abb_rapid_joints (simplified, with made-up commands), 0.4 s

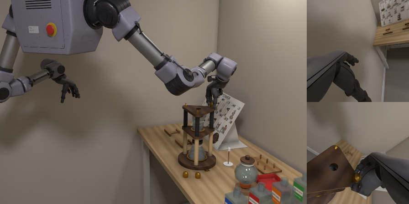R joints 19 36 81 61 -77 -49, 530 -448 302, 0 -1 -100, 73 68 -1, 27, tips 17 26 124, 22 68 126, 5 67 125, -12 43 56, -28 39 51. L joints -27 14 133 7 -68 10, 333 306 291, 0 -1 -100, -100 1 0, 96, tips 15 12 123, 26 -105 124, 5 -106 125, -16 -106 122, -40 -102 103. Torso joints 779. Base. Camera -827 -835 706, 85 45 -27, 47 -88 -1
T_ROB_R: MoveAbsJ [19.0,36.0,81.1,61.3,-76.9,-48.5], v10, fine, tool0;
T_ROB_R: g_MoveTo 26.7;
T_ROB_R: Set_thumb [17.1,25.9,123.8];
T_ROB_R: Set_index [22.3,67.8,125.5];
T_ROB_R: Set_middle [5.0,67.3,124.9];
T_ROB_R: Set_ring [-11.8,43.1,55.5];
T_ROB_R: Set_little [-27.6,39.4,51.1];
T_ROB_L: MoveAbsJ [-26.8,14.3,132.7,7.3,-68.1,10.2], v10, fine, tool0;
T_ROB_L: g_MoveTo 96.0;
T_ROB_L: Set_thumb [15.0,12.0,123.1];
T_ROB_L: Set_index [25.9,-105.4,124.4];
T_ROB_L: Set_middle [5.0,-106.2,125.3];
T_ROB_L: Set_ring [-16.1,-106.3,121.7];
T_ROB_L: Set_little [-39.7,-102.0,103.2];
Set_torso [778.6];
Set_base [0.0,0.0,0.0];

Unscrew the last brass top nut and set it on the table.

T_ROB_R: MoveAbsJ [9.4,27.1,94.8,20.1,-67.3,12.0], v500, fine, tool0;
T_ROB_R: g_MoveTo 29.7;
T_ROB_R: Set_thumb [16.1,24.3,123.8];
T_ROB_R: Set_index [22.2,69.1,125.5];
T_ROB_R: Set_middle [5.0,68.8,125.0];
T_ROB_R: Set_ring [-11.7,39.9,62.4];
T_ROB_R: Set_little [-27.0,37.2,56.9];
T_ROB_L: MoveAbsJ [-26.8,14.2,132.7,7.2,-68.0,10.2], v10, fine, tool0;
Set_base [0.0,0.1,0.0];
